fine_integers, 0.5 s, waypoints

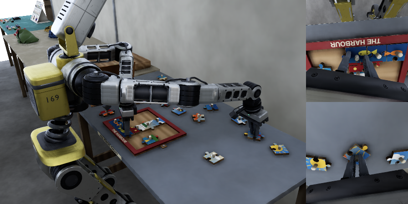R 639 -406 826, 26 0 -97, 2 100 0, 10. L 206 -78 828, -6 2 -100, 30 95 0, 34. Base. Camera -243 -1065 1486, 46 77 -44, 85 -53 -4
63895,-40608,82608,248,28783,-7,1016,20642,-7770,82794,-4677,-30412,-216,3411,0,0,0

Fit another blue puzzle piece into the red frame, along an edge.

62486,-38683,86817,1184,28828,-72,12,23382,-6615,86997,-10376,-28626,-557,3411,10,-1,0
